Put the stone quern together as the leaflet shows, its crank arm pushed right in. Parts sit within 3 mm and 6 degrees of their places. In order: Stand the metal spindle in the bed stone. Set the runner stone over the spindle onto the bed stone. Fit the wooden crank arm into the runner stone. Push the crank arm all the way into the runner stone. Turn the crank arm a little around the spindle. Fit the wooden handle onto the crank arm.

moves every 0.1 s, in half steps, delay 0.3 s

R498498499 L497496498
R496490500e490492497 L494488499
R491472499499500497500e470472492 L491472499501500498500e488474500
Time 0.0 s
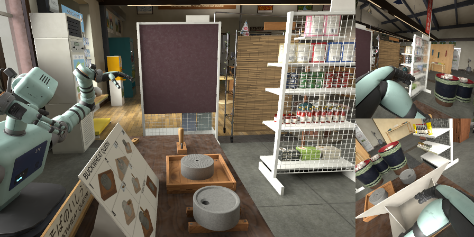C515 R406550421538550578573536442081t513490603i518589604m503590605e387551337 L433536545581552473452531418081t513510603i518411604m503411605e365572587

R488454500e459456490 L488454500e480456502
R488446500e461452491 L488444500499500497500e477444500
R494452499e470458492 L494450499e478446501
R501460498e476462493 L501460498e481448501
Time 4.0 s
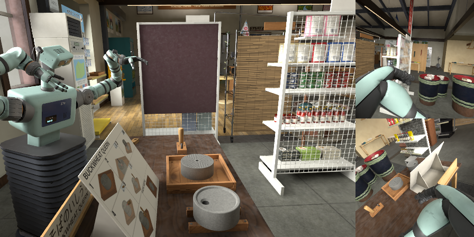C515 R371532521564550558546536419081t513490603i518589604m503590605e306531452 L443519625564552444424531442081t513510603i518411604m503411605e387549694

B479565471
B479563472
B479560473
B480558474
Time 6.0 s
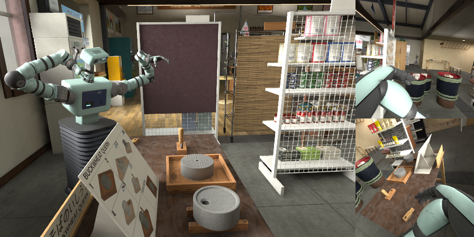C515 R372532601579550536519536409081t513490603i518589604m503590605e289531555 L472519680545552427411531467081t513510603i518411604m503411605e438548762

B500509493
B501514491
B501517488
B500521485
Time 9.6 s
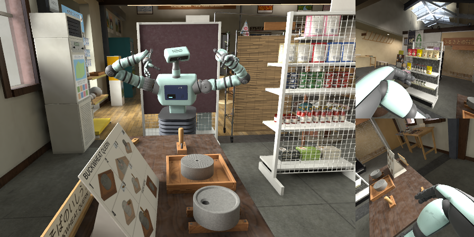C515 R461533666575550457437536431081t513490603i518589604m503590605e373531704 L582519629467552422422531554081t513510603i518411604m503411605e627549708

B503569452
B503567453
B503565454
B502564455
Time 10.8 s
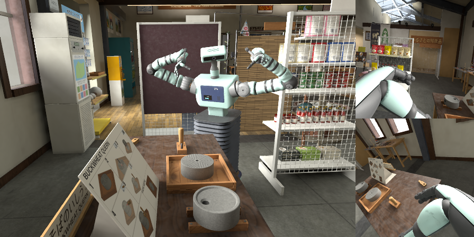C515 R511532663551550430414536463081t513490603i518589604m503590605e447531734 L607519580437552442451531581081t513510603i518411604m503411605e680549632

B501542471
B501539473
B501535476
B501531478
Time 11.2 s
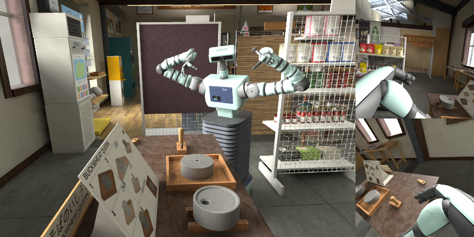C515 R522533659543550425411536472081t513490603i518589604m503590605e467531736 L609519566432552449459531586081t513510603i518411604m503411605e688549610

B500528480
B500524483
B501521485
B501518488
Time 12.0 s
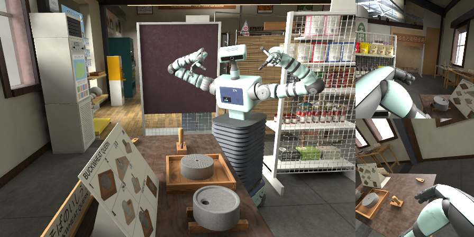C515 R535532652534550421408536483081t513490603i518589604m503590605e490531736 L611519551426552457469531590081t513510603i518411604m503411605e694549583

B500503499
B501506497
B503511494
B505517492
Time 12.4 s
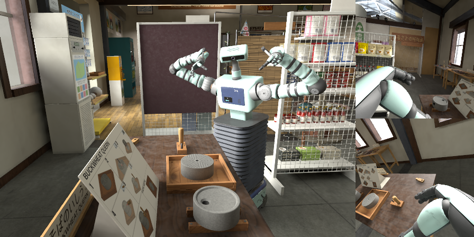C515 R536532652533550420408536484081t513490603i518589604m503590605e493531736 L611518550426552458470531590081t513510603i518411604m503411605e694549580

B507523490
B508528487
B509532485
B511536483
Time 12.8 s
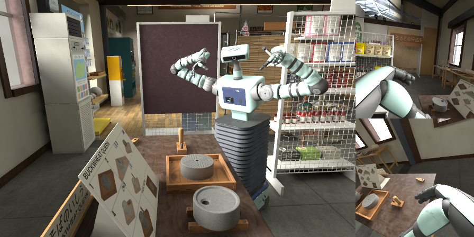C515 R539533648532550419408536486081t513490603i518589604m503590605e498531732 L610518544425552460473531591081t513510603i518411604m503411605e696549571

B512541481
B513546478
B515549477
B516552476
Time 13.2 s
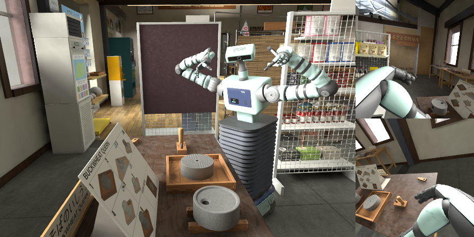C515 R544532639528550418407536490081t513490603i518589604m503590605e506531727 L611518532423552463477531592081t513510603i518411604m503411605e697549559

B517556474
B517559472
B518561471
B520564470
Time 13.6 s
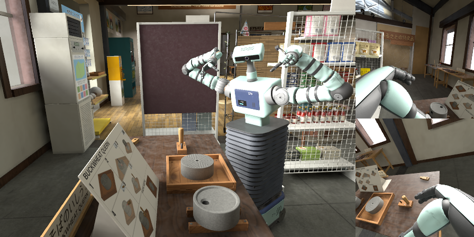C515 R552533622521550416407536498081t513490603i518589604m503590605e523531711 L610518509420552470485531594081t513510603i518411604m503411605e698549526

B520565469
B520567468
B521568468
B521569468
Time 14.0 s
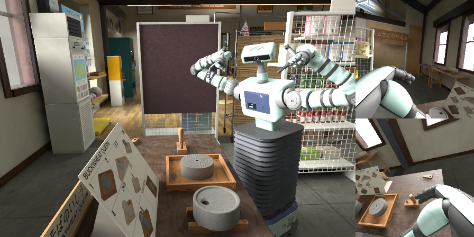C515 R559532605514550414407536506081t513490603i518589604m503590605e535531699 L607518488418552476492531595081t513510603i518411604m503411605e696549502

B521569468
B521569467
B521568468
B521566469
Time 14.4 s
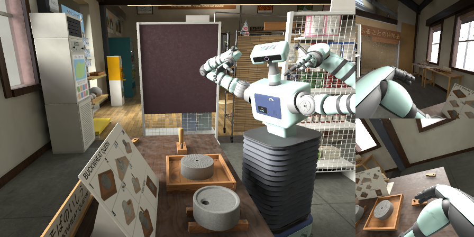C515 R565532583505550414408536515081t513490603i518589604m503590605e550531679 L601519462416552485502531595081t513510603i518411604m503411605e691549467

B520565469
B519564469
B519563471
B518560472
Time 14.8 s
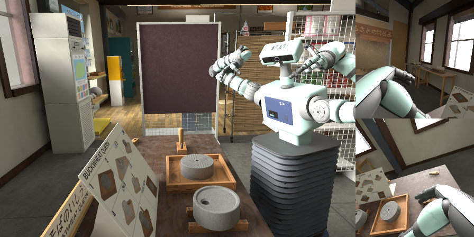C515 R569532561496550413410536524081t513490603i518589604m503590605e564531658 L593519437415552493511531594081t513510603i518411604m503411605e683549433

B517556473
B516553475
B515550477
B514546478
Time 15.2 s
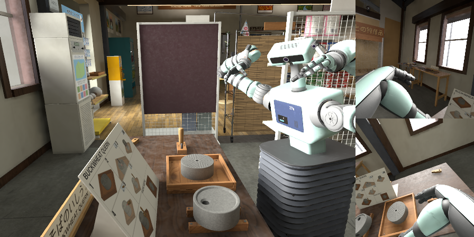C515 R571532541489550414412536533081t513490603i518589604m503590605e575531638 L583519415415552501520531593081t513510603i518411604m503411605e672549403

B512542480
B511537483
B510533485
B508529486
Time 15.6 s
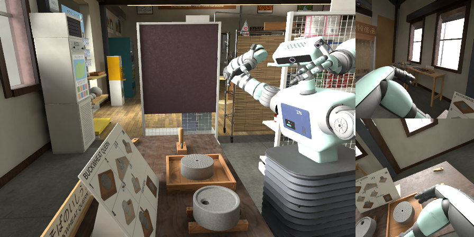C515 R571532525482550415415536539081t513490603i518589604m503590605e582531621 L574519399415552507527531591081t513510603i518411604m503411605e662549379

B506523489
B505518492
B504513494
B502508496
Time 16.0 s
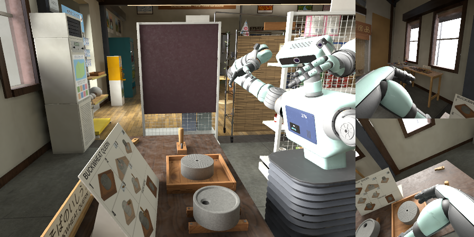C515 R570533515479550416417536543081t513490603i518589604m503590605e586531609 L567519388415552511531531590081t513510603i518411604m503411605e654549364

hold
hold
hold
hold
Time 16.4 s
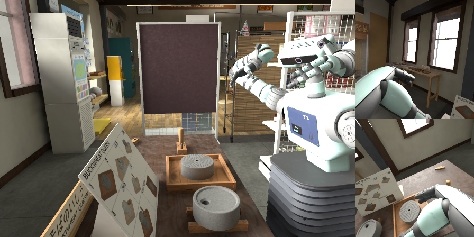C515 R570533511477550416418536544081t513490603i518589604m503590605e588531604 L565519385416552513532531590081t513510603i518411604m503411605e650548358

hold
hold
hold
hold
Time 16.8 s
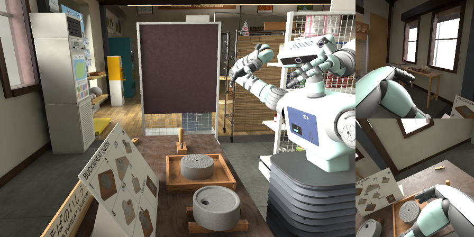C515 R570532512477550416418536544081t513490603i518589604m503590605e587531604 L565518385416552512532531589081t513510603i518411604m503411605e650549357

hold
R502500501499500497500
R501506498494500490500
R503516495488500477500
R505528491482502459500e496520507
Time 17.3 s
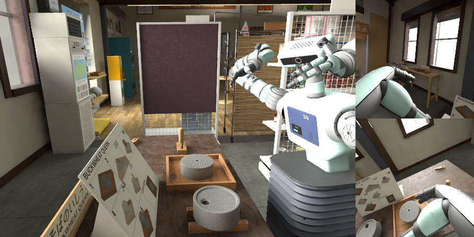C515 R570533512477550416418536544081t513490603i518589604m503590605e587531604 L565519385416552512532531589081t513510603i518411604m503411605e650549357

R506536490473506443500e500526512
R508538486466510427500e497534512
R512536484459516411500e495544516
R509528484452524396500e501550519
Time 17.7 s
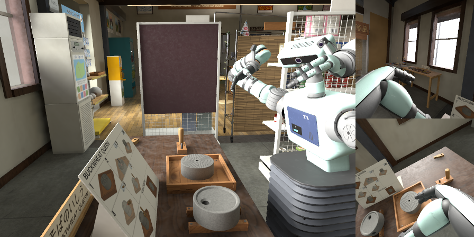C515 R570537510486546413426554541081t513490603i518589604m503590605e587534605 L565519385416552512532531589081t513510603i518411604m503411605e650549357

R503514488448530382500e509550521
R492502491446540369500e513550521
R472490500448548359500e517552519
R447486511447552352500e522552522
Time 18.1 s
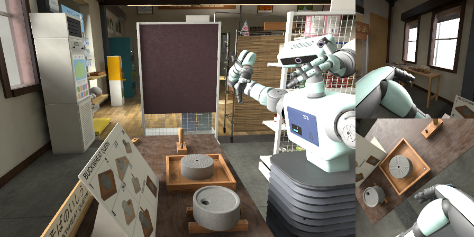C515 R572544506498522403485596522081t513490603i518589604m503590605e586543608 L565519385416552512532531589081t513510603i518411604m503411605e650549357

R421488524448554350500e528546523
R401500542451556349500e532540521
R390518559452554352500
R387536571453552362500
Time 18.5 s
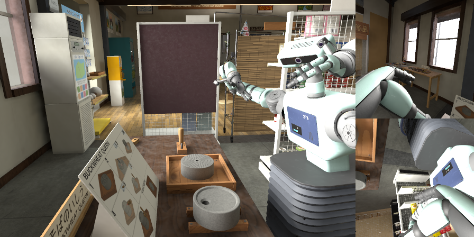C515 R562542506465499406584543468081t513490603i518589604m503590605e592556614 L565519385416552512532531589081t513510603i518411604m503411605e650549357

R393552577455550374500
R408562579459546388500
R426564575463538404500
R446558566469532426500
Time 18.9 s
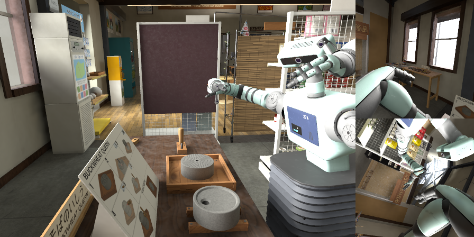C515 R539548518442523422560447440081t513490603i518589604m503590605e598561618 L565519385416552512532531589081t513510603i518411604m503411605e650549357

R464546551477526448500
R482530531487516467500
R495510513495508485500
hold
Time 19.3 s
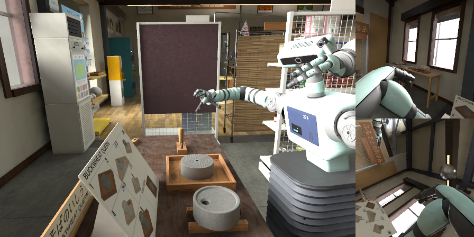C515 R521563534446546430487413453081t513490603i518589604m503590605e604564620 L565519385416552512532531589081t513510603i518411604m503411605e650549357

hold
hold
hold
hold
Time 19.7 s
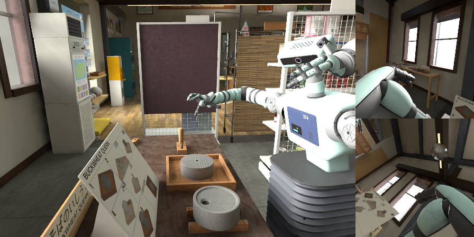C515 R518567539448550431470414460081t513490603i518589604m503590605e606564621 L565519385416552512532531589081t513510603i518411604m503411605e650549357

hold
R506494501
hold
R504496500
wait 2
R499510502503510490500t500504501i500496501m500496500 L493514500502508497500t500496501i500504501m500504500
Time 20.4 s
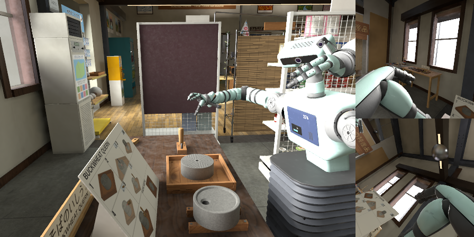C515 R518567539448550431470414460081t513490603i518589604m503590605e606564621 L565519385416552512532531589081t513510603i518411604m503411605e650549357

R494524503505522480500t500510501i500490501m500490500 L479536500504518493500t500490501i500510501m500510500
R490534506510530471500t500511501i500488501m500488500 L467564497508530491500t500489501i500512501m500512500
R486542508511534465500t500513500i500488500m500488500 L456586495510540487500t500487500i500512500m500512500
R484546507512536463500t500511500i500489500m500488500 L450600494511544485500t500489500i500511500m500512500
R482546508511538465500t500511500i500489500m500488500 L449608496511544485500t500495500i500503500m500502500
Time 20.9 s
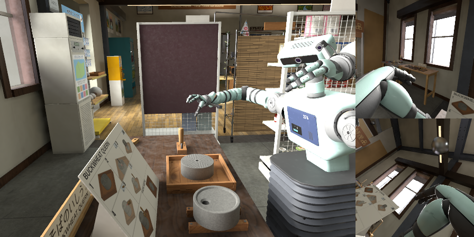C515 R517571540447558438457419461074t513496605i518582606m503583605e607564621 L562525386419555522542528587074t513504605i518418606m503417605e650556356

R482544511513538466500t500513500i500489500m500488500 L453612498511542485500t501478498i500514499m500508499e483588506
R485544510513536466500t500512500i500489500m500488500 L454614499510540487500t500497500i500502500m500503500e477584512
R484544512513536466500t500505499i500497499m500498499 L456616500509538489500t501484498i500510499m500507499e474576517
R482542511514536464500t502520495i500487497m500493498 L459616499507536488500t499507500i500496500m500501500e469570521
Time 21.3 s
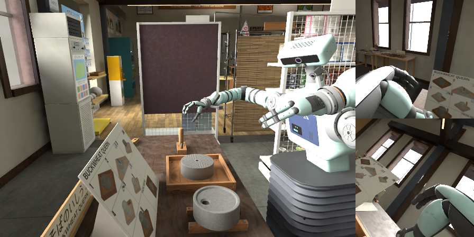C515 R513581541450575456430435470050t513508605i518570606m503571605e604564620 L552545385435559547567516572052t513493605i518429606m503428605e649570356

R482544511512536463500t500501500i500498500m500497500 L461616500507534488500e463566525
R481548510512538463500t501508499i500493499m500496500 L461614500507532488500e456560528
R477548512516542461500t502521492i499485495m500491498 L462608501507532488500e451550529
R477544512516542461500t499496501i500502501m500500501 L465596501508528491500e450538531
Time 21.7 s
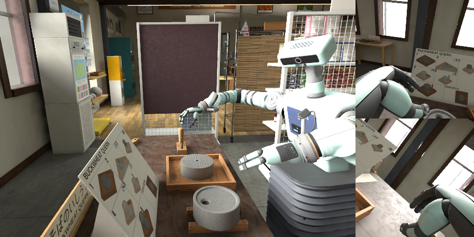C515 R509594544466592479408463489021t513524603i518557604m503560604e591569614 L541575386461560570588503547037t513483604i518435605m504433605e641592361

R481536510513536466500t499491502m500502501 L477570500504520493500e458526524
R488524509511528474500 L487540502500514496500
R496512507506516485500 L495516501
hold
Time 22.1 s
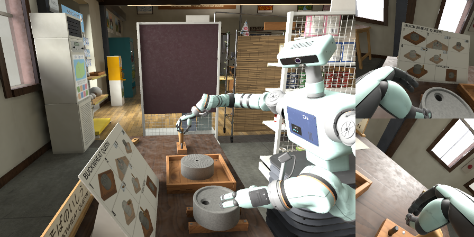C515 R505604546488599494402489514003t514536600i517548602m503554604e579572605 L534596386481558580596494527045t512490604i518431605m504432605e633599365

L503496502
hold
hold
hold
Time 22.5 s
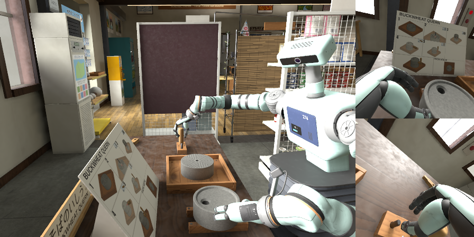C515 R503608547500600500404500526025t513521604i518558606m503558605e574573600 L532602386488558581597492521046t512490604i518431605m504432605e629601367

R499498502 L503494499
R498498503 L504492500
hold
hold
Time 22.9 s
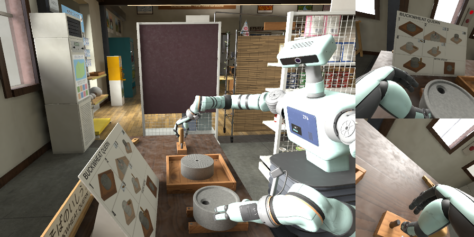C515 R503608548500600500403500526025t513520604i518558606m503559605e574573600 L532602386487558581597492521046t512490604i518431605m504432605e629601367

hold
R504516500
R506534501
R504540500
R504540500
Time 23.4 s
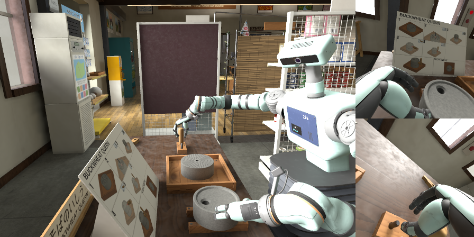C515 R503609548500600500403500526025t513520604i518558606m503559605e574574600 L533602386487558581597492521046t512490604i518431605m504432605e629601367

R503536499
R502528501
R502514501
hold
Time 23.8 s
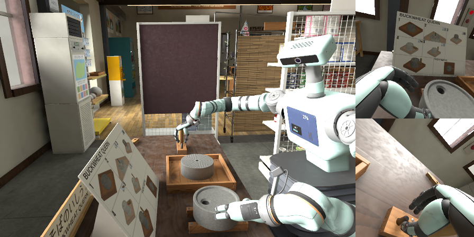C515 R503617548500600500403500526025t513520604i518558606m503559605e575577600 L533602386487558581597492521046t512490604i518431605m504432605e629601367

hold
hold
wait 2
R503494502
hold
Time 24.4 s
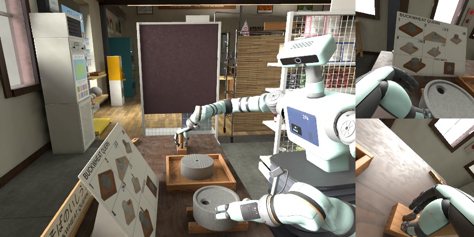C515 R503621548500600500403500526025t513520604i518558606m503559605e575580599 L533602386487558581597492521046t512490604i518431605m504432605e629601367

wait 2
Rt500505500i500494500m500495500
hold
R503498499i500494500m500495500
Rt500504500i500493500m500495500
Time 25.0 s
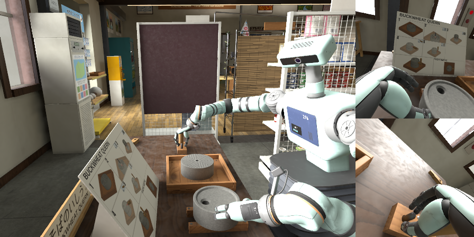C515 R504621548500600500403500526024t513521604i518557606m503558605e575579600 L533602386487558581597492521046t512490604i518431605m504432605e629601367

Rt500503500i500494500m500495500
Rt500504500i500493499m500495500
Rt500504500i500493499m500495500
Rt500504500m500495500
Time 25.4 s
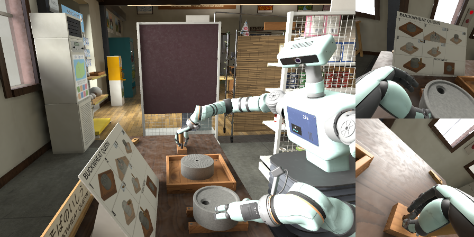C515 R504621548500600500403500526013t513526604i518550606m503552605e575579599 L533602386487558581597492521046t512490604i518431605m504432605e629601367

Rt500501500i500499500m500499500
Rt500505498i500498498m500499498
Rt501509497i499495498m500498498
Rt501511496i499494497m500496498
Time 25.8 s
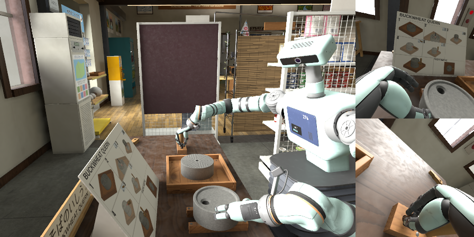C515 R504621548500600500403500526005t513528605i518544606m503548606e575579599 L533602386487558581597492521046t512490604i518431605m504432605e629601367

R502486501t501509497
R502470501m501494498
R502456501t500507498i500497499m501493497
R502448501
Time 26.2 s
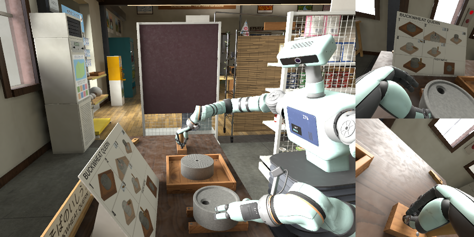C515 R504621548500600500403500526001t514531603i517542604m503549606e575580599 L532602386487558581597492521046t512490604i518431605m504432605e629601367

R507446483t499507498
R514450448
R521460415
R526472392
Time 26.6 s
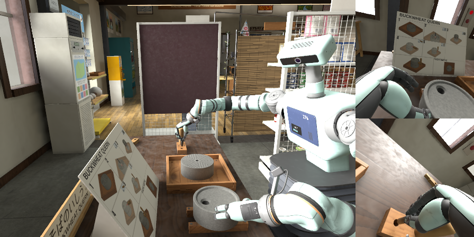C515 R504611547500600500403500526000t514532604i517541604m503549606e574575600 L533602386487558581597492521046t512490604i518431605m504432605e629601367

R529478383t499508497i500499500m500492496
R531480379498500499500
R531480379
R531480379
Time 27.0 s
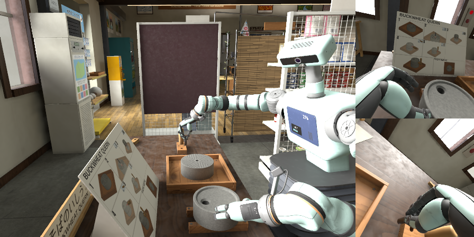C515 R509604527500600500403500526000t514531604i517540604m503549606e566573590 L532602386487558581597492521046t512490604i518431605m504432605e629601367

R530480385
R527482393
R521494420
R513512457
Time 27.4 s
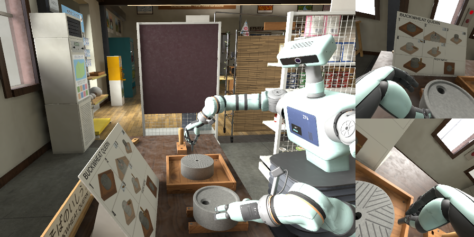C515 R515601500500600500404500526000t514532603i518541604m503548605e556568569 L532602386487558581597492521046t512490604i518431605m504432605e629601367

R506516485
R504508498t498507498
hold
L502496501
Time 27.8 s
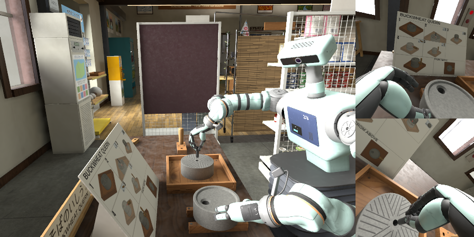C515 R519601485500600500404500526000t514532603i518540604m503548605e553565553 L533602386487558581597492521046t512490604i518431605m504432605e629601367

hold
R502500501503500502500
R500508500509500501500
R498516499510500499500
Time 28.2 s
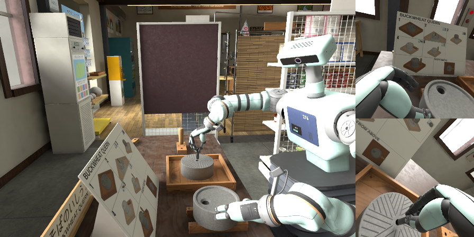C515 R519602484500600500403500526000t514532604i518540604m503548605e553566553 L532602386487558581597492521046t512490604i518431605m504432605e629601367

R500522500e502524489
R502524504e502530497
R503522502t497507497i499500500m501491496
R503516502
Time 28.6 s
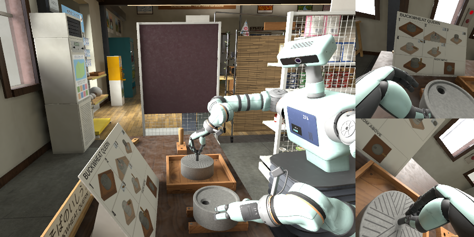C515 R519606484500600506403499526000t514532604i518540604m503548605e553568550 L532602386487558581597492521046t512490604i518431605m504432605e629601367

hold
hold
hold
hold
